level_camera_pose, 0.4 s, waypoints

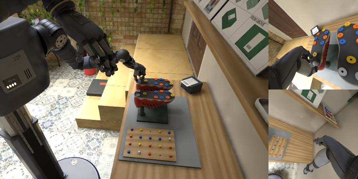R -106 230 415, 0 100 0, 89 0 -45, 96, tips 15 -12 123, 21 106 124, 4 106 125, -13 107 122, -28 104 102. L 36 625 907, 1 100 0, -82 1 -58, 11, tips 15 -28 124, 15 -66 125, 6 -43 74, -10 -40 66, -21 -39 59. Base. Camera 843, 0 61 79, 100 0 0
R474558354500600500589500455096t500500500i500500500m500500500r500500500l500500500 L509656477501600500418501442011t500500500i500500500m500500500r500500500l500500500 B500500500

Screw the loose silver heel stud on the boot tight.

L509656477500600500444500417001t500493500i500507500l500500501
